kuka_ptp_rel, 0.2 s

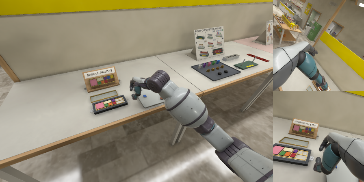R joints 46 37 -16 117 31 -73 46, 742 -226 65, 20 33 -92, 97 -17 15, 16, tips 24 33 133, 26 84 135, 9 55 93. L joints 125 43 -56 135 48 -115 149, 620 99 581, 76 -48 -43, -53 -85 0, 119, tips 21 14 152, 30 -130 154, 6 -130 154. Torso joints 449. Head -23 40. Camera 209 -34 564, 70 -30 -64, -39 -92 0

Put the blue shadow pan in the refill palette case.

R: PTP_REL {A1 -1.68, A2 2.89, A3 3.46, A4 -1.09, A5 2.19, A6 -0.86, A7 0.44}
R: GRIP(15.9)
L: PTP_REL {A1 0.08, A2 -0.13, A3 -0.02, A4 0.02, A5 0.02, A6 -0.14, A7 0.06}
